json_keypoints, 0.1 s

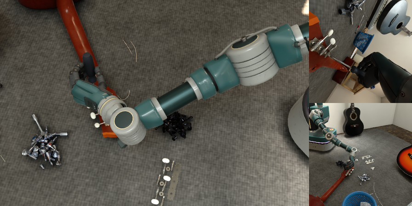R 586 -572 148, -57 -79 -24, 82 -57 -8, 19, tips 4 28 123, 21 61 125, 4 63 126, -12 64 123, -27 63 109. Camera 823 -87 1004, -34 -33 -88, -80 60 8
{"arm": {"points": [654.2, -477.4, 176.6, 570.3, -561.0, 149.1, 601.9, -582.8, 146.1], "thumb": [3.8, 28.2, 123.1], "index": [21.1, 60.5, 124.9], "middle": [3.7, 62.9, 126.0], "ring": [-12.5, 63.7, 123.0], "little": [-27.0, 62.9, 108.6]}}

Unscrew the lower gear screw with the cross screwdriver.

{"arm": {"points": [654.0, -477.0, 175.5, 576.5, -564.9, 147.5, 595.5, -578.1, 145.7], "thumb": [8.3, 50.2, 116.9], "index": [20.6, 50.6, 121.6], "middle": [4.7, 56.7, 123.9], "ring": [-12.8, 60.1, 121.9]}}
